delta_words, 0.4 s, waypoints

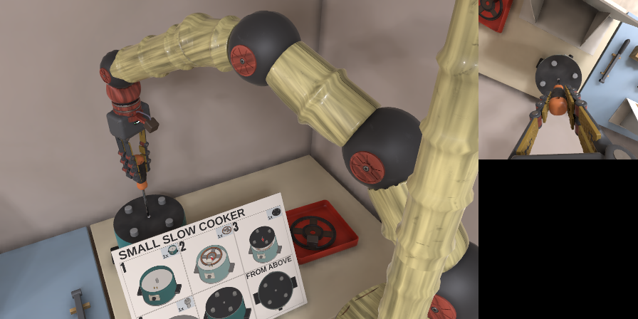R -279 671 885, -3 100 3, -60 1 -80, 31. Base. Camera 976, -2 59 80, 100 4 0

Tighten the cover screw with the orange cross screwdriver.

R away 2 ccw 53 close 9 B500500500
